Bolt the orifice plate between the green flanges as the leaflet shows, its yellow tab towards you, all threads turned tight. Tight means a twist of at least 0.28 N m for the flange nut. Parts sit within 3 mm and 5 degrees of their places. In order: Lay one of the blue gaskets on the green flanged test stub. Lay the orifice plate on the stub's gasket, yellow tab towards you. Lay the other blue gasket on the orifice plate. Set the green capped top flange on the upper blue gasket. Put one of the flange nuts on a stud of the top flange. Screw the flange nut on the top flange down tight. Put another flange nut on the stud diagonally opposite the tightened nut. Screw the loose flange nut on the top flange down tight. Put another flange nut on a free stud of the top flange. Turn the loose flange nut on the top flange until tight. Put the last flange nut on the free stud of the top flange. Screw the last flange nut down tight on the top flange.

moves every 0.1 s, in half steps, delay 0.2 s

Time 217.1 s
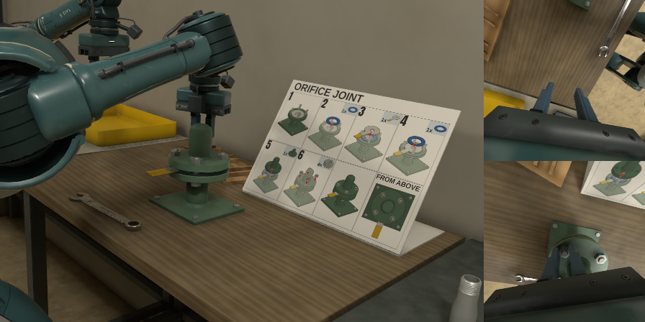C516 R481573525500600500592500462019e488511450 L422549551500600500439500421040e362528581

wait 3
R502502500
hold
hold
R502502500500504500510
R502502500500504500508
hold
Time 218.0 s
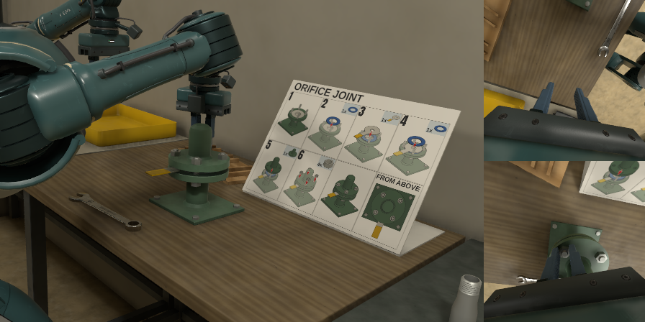C516 R481573525500600500592500461021e488511450 L422549551500600500439500421040e362528581

hold
R498484500
R500456498
R507428487
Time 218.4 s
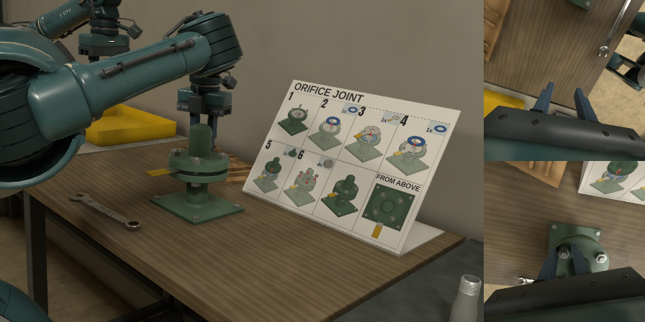C516 R481572525500600500592500460027e488510450 L422549551500600500439500421040e362528581

R518412473
R530414455500500500513
R540426439
R547440426
